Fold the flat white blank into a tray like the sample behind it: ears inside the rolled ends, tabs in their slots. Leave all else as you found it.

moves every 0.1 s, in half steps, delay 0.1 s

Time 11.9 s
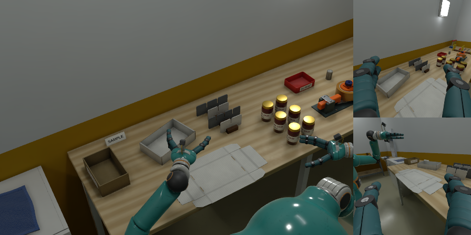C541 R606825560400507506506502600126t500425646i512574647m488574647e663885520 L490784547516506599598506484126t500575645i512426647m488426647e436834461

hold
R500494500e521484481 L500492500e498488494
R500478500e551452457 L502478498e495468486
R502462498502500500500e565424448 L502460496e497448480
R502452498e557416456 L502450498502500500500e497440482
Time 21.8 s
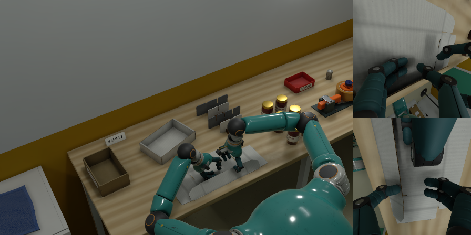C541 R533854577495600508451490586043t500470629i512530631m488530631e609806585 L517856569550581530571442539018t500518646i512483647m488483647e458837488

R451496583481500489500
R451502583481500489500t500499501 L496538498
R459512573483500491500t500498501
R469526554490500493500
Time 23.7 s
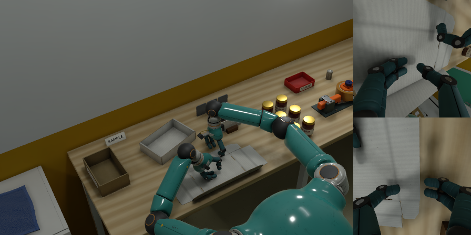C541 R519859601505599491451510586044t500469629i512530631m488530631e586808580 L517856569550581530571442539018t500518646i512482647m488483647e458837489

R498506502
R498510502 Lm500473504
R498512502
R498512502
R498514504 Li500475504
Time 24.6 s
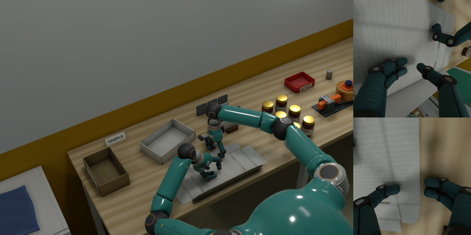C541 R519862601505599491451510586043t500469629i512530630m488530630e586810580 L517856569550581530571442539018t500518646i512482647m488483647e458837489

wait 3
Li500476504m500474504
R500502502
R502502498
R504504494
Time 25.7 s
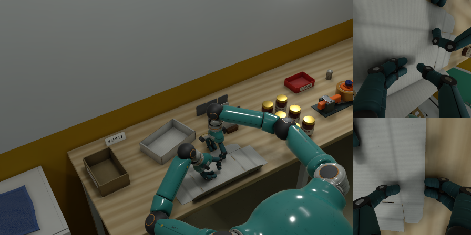C541 R521862599505599491451510586044t500469629i512530631m488530631e588810581 L517856569550581530571442539018t500518646i512483647m488483647e458837488

R505504492
R505504490m500497499
R496504504i500496499 Li500477504
Ri500493498m500493498
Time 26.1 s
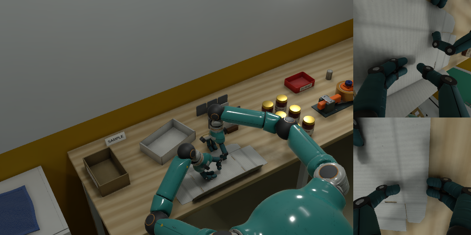C541 R521862597505600492451510586049t500469629i512535632m488535632e590810581 L517856569550581530571442539018t500518646i512483647m488483647e458837488

Ri500494498m500493498
Lm500474504
Ri500495499
Rm500494499
R502504498i500495499
R503504492
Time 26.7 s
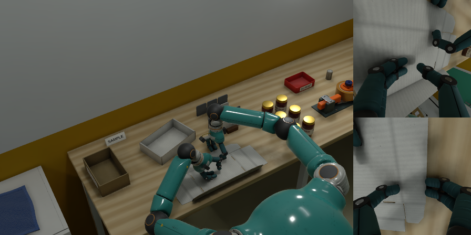C541 R521862598505599491451510586045t500469629i512531631m488531631e589810581 L517856569550581530571442540018t500518646i512483647m488483647e458837488

R505502490 Li500477503m500475504
R505498490i500494498m500493498
R505492490i500492498m500491498
R503488490i500491497
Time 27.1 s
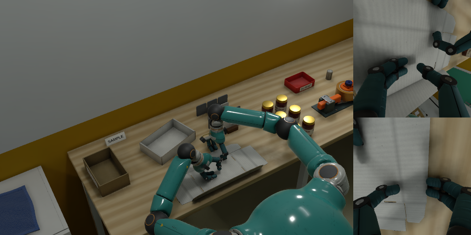C541 R521862597505600491451510587048t500469629i512533632m488533632e590810581 L517856569550581529571442540017t500518646i512483646m488483646e458837488

R503488490m500489497 Li500476504m500474505
R503486488i500490497
R505482484i500489496m500488496 Lm500473505
R509480477i500488496m500487496
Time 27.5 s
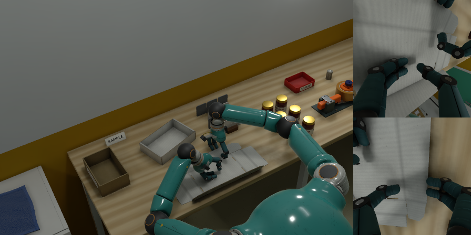C541 R522858597505600492451510587048t500469629i512534632m488534632e591809582 L517856568550581529571442540017t500518646i512484646m488484646e458837488

R512482471
R516486465i500488496m500487496
R517494461i500488497m500487497 Li500475505
R519504459
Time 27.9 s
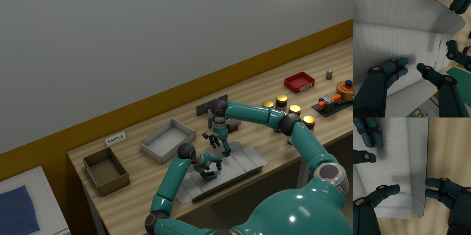C541 R524852593504600493451508587044t500469629i512530629m488530629e594807583 L517856568550581529571442540017t500518646i512484646m488484646e458837488

R519512461496498498500i500496501m500495501 Lm500473505
R520516465i500501502m500500503 Lm500473505
R516520469i500504503m500504504
R512522475i500506504m500506505
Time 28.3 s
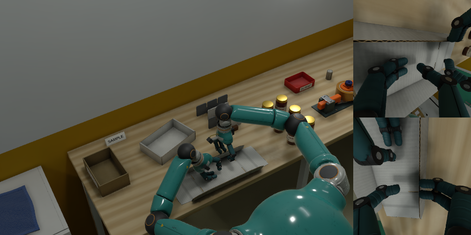C541 R529852584504600492450509586034t500469629i512520627m488520626e599808584 L517856568550581529571442540018t500518646i512483646m488483646e458837488

R509522483i500507504m500507505
R505520490i500507503m500509504
R505506492498500500500i500505501m500510504
R511486487496500504500i500503500m500512504e518490503
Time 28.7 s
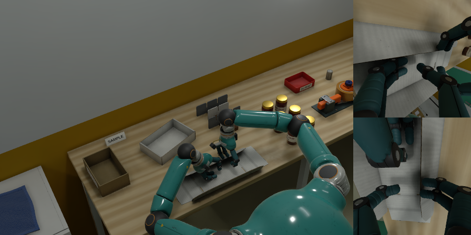C541 R531855580505600491450510586038t500469629i512527631m488522628e602810584 L517856568550581529571442539018t500518646i512483647m488483647e458837488

R514468497493500512500m500510504e534486504
R511456521489500523500m500507502e550486505
R509464544488502529500m500502500
R512482557488502531500m500497498
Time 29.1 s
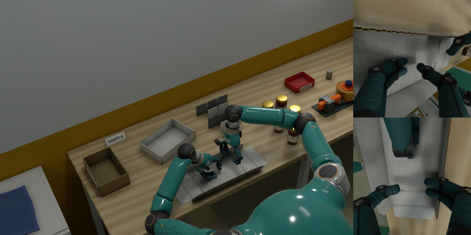C541 R534848579496599487449509586046t500469629i512530631m488534633e609808585 L517856568550581529571442539018t500518646i512483647m488483647e458837488

R514496565488502533500m500496498
R517508569488502533500
R517514571488502533500
R519516573488502531500m500499500
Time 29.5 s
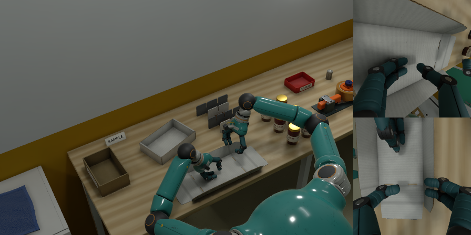C541 R536846592472594478449505586045t500469629i512530631m488531631e622810584 L517856568550581529571442540018t500518646i512483647m488483647e458837489

R516516565490502529500
R513514553492502525500
R508510536495502516500
R501506518 Li500476504
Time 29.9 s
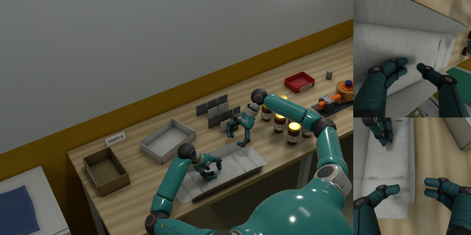C541 R540848604453584472449501586044t500469629i512530631m488530631e629816583 L517856568550581529571442540018t500518646i512483647m488483647e458837489

hold
Lm500474505
hold
R500512502
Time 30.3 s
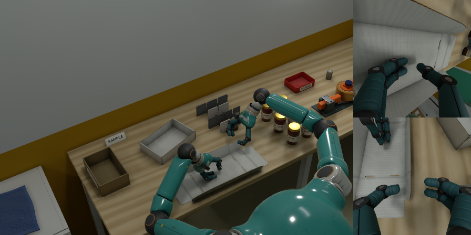C541 R540849606450582471450500587044t500469629i512530631m488530631e630817582 L517856568550581529571442540018t500518646i512483647m488483647e458837489

R504530502500502500500
R515538489500504500500
R530532468
R531520450e561494482
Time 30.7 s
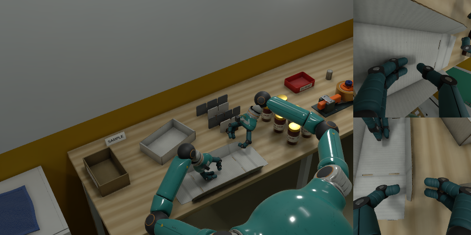C541 R541853605450582472451500587044t500469629i512530631m488530631e633819582 L517856568550581529571442540018t500518646i512483647m488483647e458837489

R522512434
R499506430498500498500
R476504433
R451502451
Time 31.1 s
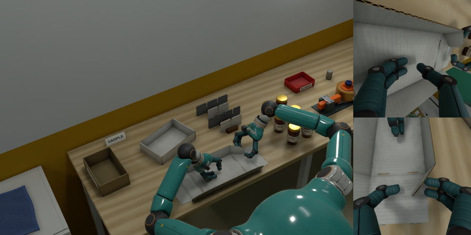C541 R546856592450582473452500588044t500469629i512531631m488530631e643817578 L517856568550581529571442540018t500518646i512483647m488483647e458837488

R434502470
R435502490
R456504505
R492490505i500500499
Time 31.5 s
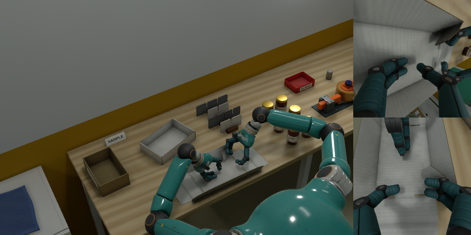C541 R535856584450582472452500587044t500469629i512530631m488530631e635820581 L517856568550581529571442540018t500518646i512483647m488483647e459837488

R531464490
R560454474
R577464459i500500501
R583480451i500500501e598450464
